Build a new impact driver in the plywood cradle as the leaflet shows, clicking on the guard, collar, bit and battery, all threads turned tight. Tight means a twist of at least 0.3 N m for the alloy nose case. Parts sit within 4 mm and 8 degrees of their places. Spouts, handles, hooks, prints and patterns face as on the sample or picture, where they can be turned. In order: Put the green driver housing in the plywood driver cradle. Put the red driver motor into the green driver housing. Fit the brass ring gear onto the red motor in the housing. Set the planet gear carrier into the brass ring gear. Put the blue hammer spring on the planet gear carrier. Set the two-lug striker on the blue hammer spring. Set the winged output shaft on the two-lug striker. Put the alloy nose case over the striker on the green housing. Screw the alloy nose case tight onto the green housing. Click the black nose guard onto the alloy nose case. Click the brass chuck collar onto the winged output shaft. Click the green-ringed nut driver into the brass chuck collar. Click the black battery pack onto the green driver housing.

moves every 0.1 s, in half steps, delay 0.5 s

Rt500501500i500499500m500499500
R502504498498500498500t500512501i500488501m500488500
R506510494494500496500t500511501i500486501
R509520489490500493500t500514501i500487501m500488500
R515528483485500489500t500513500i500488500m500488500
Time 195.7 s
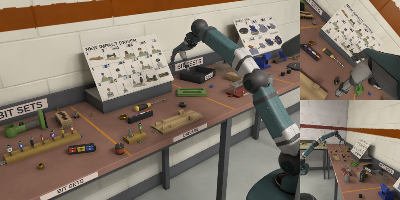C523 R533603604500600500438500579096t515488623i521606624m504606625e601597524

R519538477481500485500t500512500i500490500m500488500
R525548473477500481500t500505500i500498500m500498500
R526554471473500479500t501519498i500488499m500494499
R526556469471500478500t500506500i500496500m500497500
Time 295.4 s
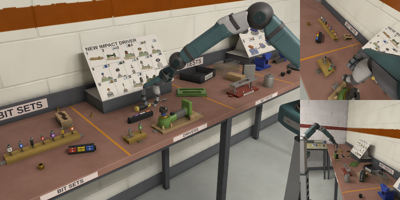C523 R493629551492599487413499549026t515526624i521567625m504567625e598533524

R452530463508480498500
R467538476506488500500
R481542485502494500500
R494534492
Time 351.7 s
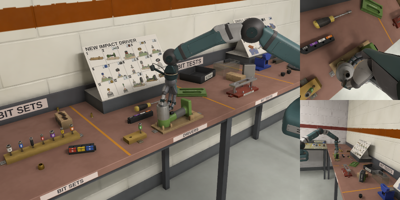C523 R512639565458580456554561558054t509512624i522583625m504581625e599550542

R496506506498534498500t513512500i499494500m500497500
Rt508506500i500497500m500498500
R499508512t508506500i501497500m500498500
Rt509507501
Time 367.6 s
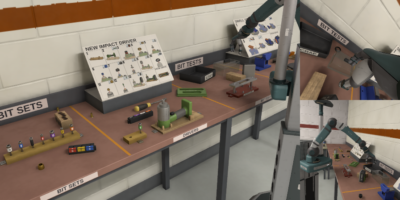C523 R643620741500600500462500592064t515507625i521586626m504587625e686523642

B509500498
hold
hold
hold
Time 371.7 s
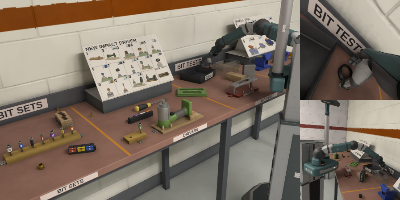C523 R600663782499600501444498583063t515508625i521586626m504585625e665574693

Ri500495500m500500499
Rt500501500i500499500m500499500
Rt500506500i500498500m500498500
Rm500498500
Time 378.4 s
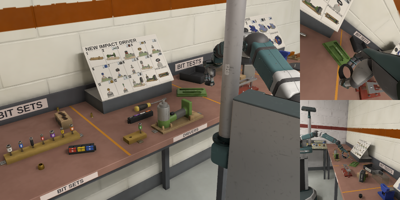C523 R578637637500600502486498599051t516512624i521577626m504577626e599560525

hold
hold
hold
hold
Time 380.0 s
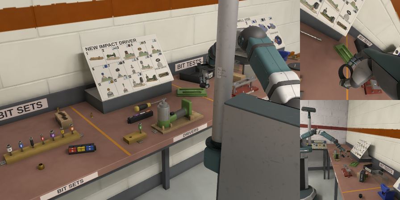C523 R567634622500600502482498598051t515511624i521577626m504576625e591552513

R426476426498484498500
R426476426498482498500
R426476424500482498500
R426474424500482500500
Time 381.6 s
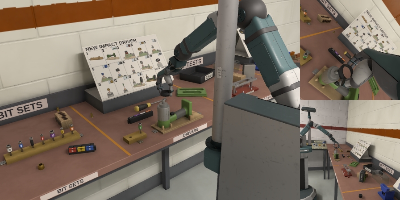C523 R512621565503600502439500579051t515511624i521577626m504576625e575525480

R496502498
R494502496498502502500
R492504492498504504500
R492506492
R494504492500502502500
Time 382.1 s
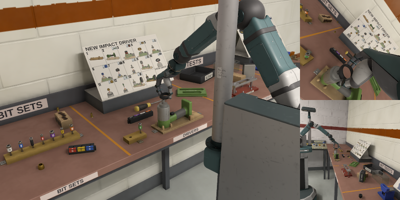C523 R512623565503600502439500579051t515511624i521577626m504576625e574526481

R494504494500502502500
R496506498
R500512500
R500516500t501505500
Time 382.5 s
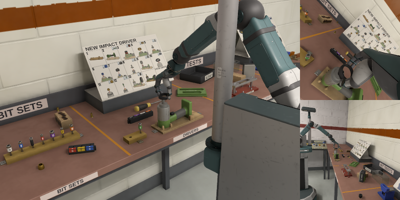C523 R510624564502600501440500580051t515511624i521577626m504576625e574526481

R500520498
R500522498
R500522500
R502518500
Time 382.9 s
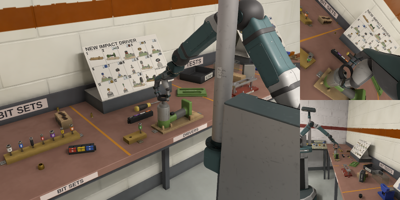C523 R509625563500600501441499580051t515511624i521577626m504576625e573526481

R502516500
R500510500
R500506500
hold
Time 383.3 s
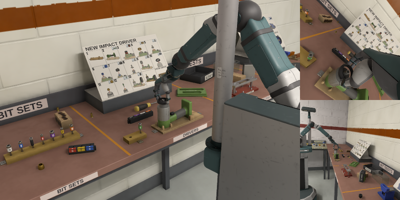C523 R509629563500600501441499580051t516511624i521577626m504576625e572528482

hold
hold
R500502498t500512499i499493499m500496499
R500504498t501523497i499486498m500492498
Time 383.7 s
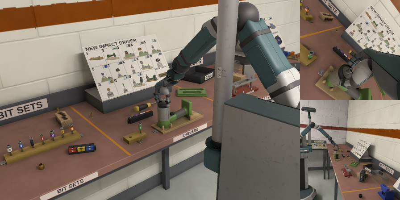C523 R509633563500600501441499581051t516511624i521577626m504576625e571529484

R500506498t502533493i499480496m501489497
R500510498m501489497
R500516500t502533492i499479495m501487497
R500522500
R500526500
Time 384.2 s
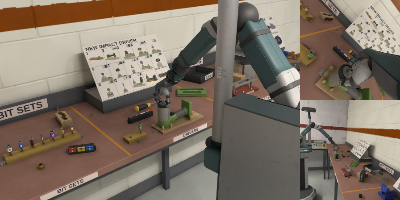C523 R509634563500600501441499581049t516512624i521576625m504576625e571529484

R502530500
R502532498
R502528498
R502520498
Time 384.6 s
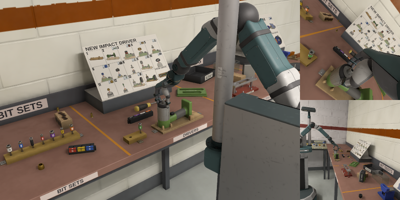C523 R509634563500600502441499581047t516513624i521575625m504576625e571529484

R500510498
R500504498
R502500498
hold
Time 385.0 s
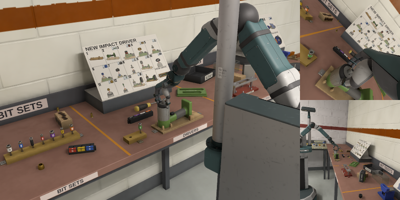C523 R509635563499600502441498580047t515513624i521575625m504575625e570530484

hold
Rt502525496i500484497m500491498
R500502500t500509499i500495499m500497499
Rt500499500i500501500m500501500
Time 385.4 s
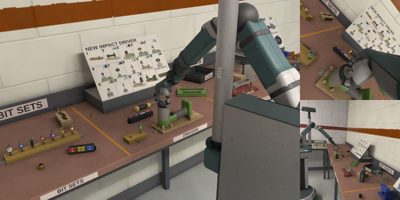C523 R509634563500600501441499580047t515513624i521575625m504575625e571529484

Rt500497500i499503500m500503500
Rt500495500i499505500m500505500
Rt500493500i500510500m500510500
Rt500496500m500508500
Rt500499500i501505500
R500498500t500502500m500501500
R500494500
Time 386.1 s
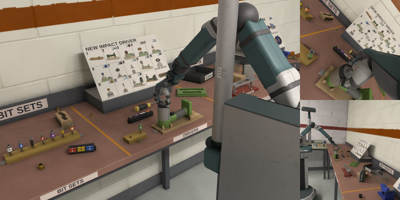C523 R509634563500600501441499581053t515510624i521578625m504578625e571529484

R500490500
R502486498498502500500
R502482498t500504500i500496500m500496500
R502486500t500509500i500495500m500497500
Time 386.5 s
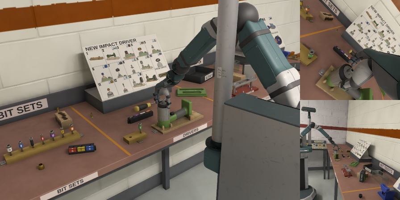C523 R509634563500600501441499581066t515506624i521587625m504586625e571529484

R502492498t500504500i500496500m500497500
Rt500510500i500494500m500496500
Rt500498500i499500500m500499500
Rt500504500i500495500m500495500
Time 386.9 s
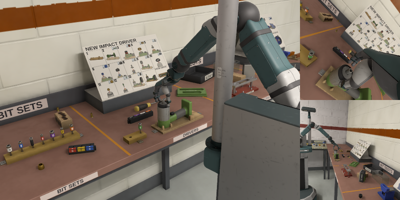C523 R509632563500600500441500581064t515507624i521586625m504586625e571528483

Rt500503500i500495500m500489500
Rt500504500
Rt500504500i500495500m500495500
Rt500504500i500495500m500498500
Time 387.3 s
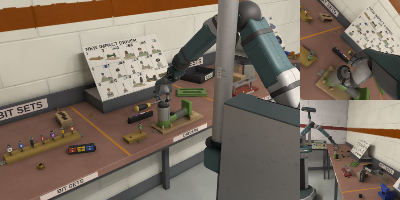C523 R509630562500600500441500581050t515516624i521580625m504582625e572528482

hold
Rt500499500i500499500
Rt500506499i500496499m500497499
Rt500502500i500499500m500499500
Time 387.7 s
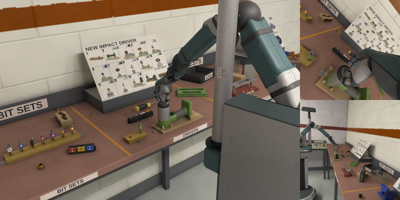C523 R509630562500600500441500581040t515518624i521575625m504572625e572528482

R502504500t500506499i500496499m500498499
R502508500t500505499i500496499m500498499
R500514500t500499500i500501500m500501500
R500520500m500502501
R500526500t500499501i500502501
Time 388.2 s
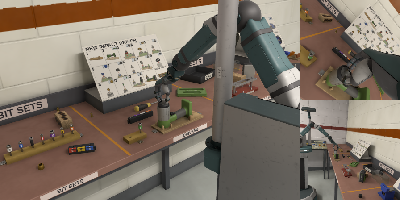C523 R509630562500600500441500581034t515521624i521571625m504571625e572528482

R502532498
R502536498t500504500i500498500m500502502
R500540498t500506499i500497499m500501501
hold
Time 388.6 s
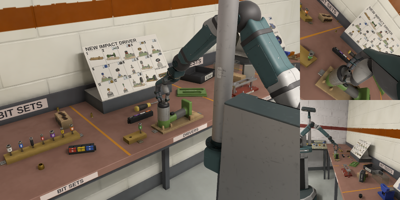C523 R509631562500600500441500581029t515524624i521569625m504568624e572528483

hold
R500530498t500503500i500498500m500501502
R500518498t500500501i500501500m500503502
R500506498t500498500i500503500m500504502
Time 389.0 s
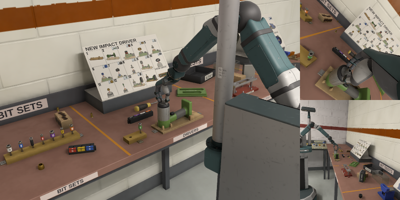C523 R509631563499600501441499581030t515524624i521570625m504569623e571528483

R500494498t500497500
R500492498t499496500i500503500m500505502
hold
Rm500501501
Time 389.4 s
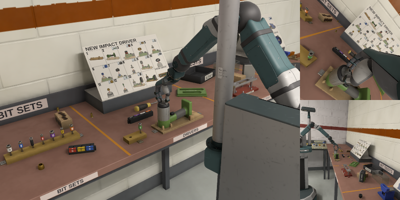C523 R509631563500600501441499581031t515524624i521570625m504569623e571528483

hold
R500498500i500501501
R500492500t501505500i500498500m500498499
R500484500t500502500i500498500
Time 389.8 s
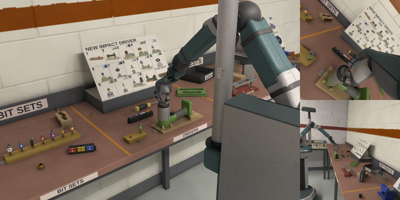C523 R510630563500600500441500581036t515521624i521572625m504572625e572528482

R500470500t501506499i500496499m500496499
R500460500t500499500i500501500m500501500
R502462500i500500501m500500501
R502470500i500501501
R500482500
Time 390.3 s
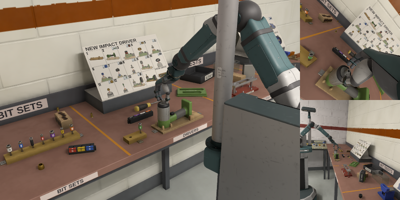C523 R509629562500600500441500581037t515521624i521574626m504573626e572527482

hold
hold
Rm500500499
hold
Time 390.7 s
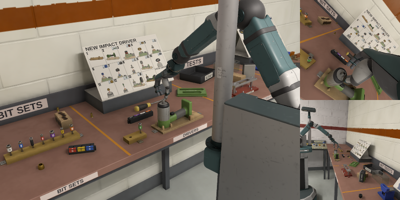C523 R509622562500600500441500581034t515523624i521572625m504572625e574525479

B494500502
B484500504
B472500507
B461500509
B452499511
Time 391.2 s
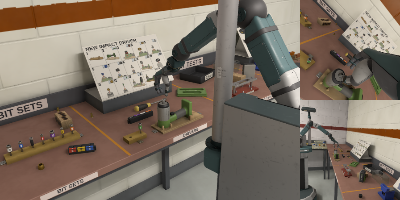C523 R509620562500600500441500581034t515522624i521572626m504571626e575524479

B445499513
B440499512
B437499512
B435499514
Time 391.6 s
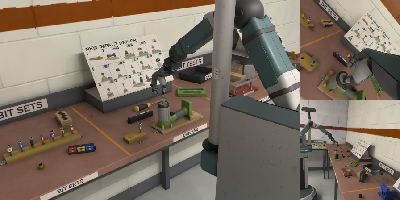C523 R504620557500600500441500580034t515522624i521572626m504571625e569524474

B436499514
B439499513
B444499512
B450500510
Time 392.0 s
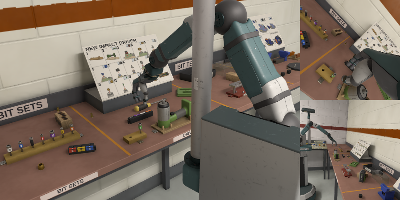C523 R482620537500600500438500578034t515522624i521572626m504571625e551524456

B459500508
B469500507
B481500506
B492500502
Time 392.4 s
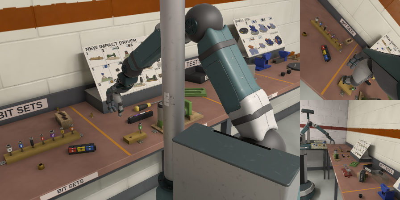C523 R457620512500600500434500575034t515522624i521572626m504571625e530524435

hold
hold
hold
hold
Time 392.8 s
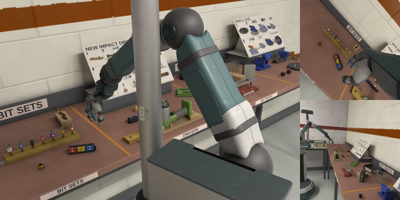C523 R442620495500600500432500574034t515522624i521572626m504571625e517524420

R488504499500498500500
R474508497500496500500
R456514494500494500500
R440516493502492502500
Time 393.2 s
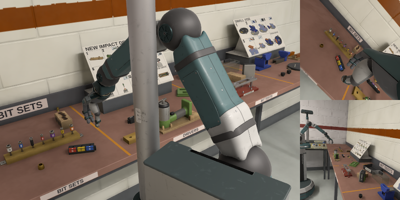C523 R441620494500600500432500573034t515522624i521572626m504571625e516524418

R423522492502490502500
R411526491502488502500
R405528491502488502500
R403528489500488502500
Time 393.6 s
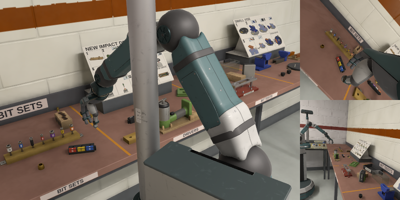C523 R438621493500600500431500572034t515522624i521572626m504571625e514526419

R403528487500490502500
R403528487502490502500
R405532489502490502500
R411538489502490502500
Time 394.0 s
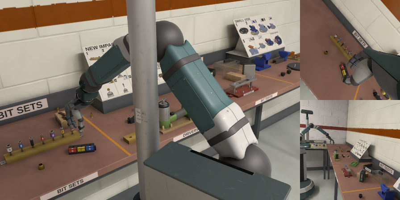C523 R422625492499600501426499567034t515522624i521572626m504571625e505533422

R429552492502494504500
R450564493502496504500
R472562496
R488554497
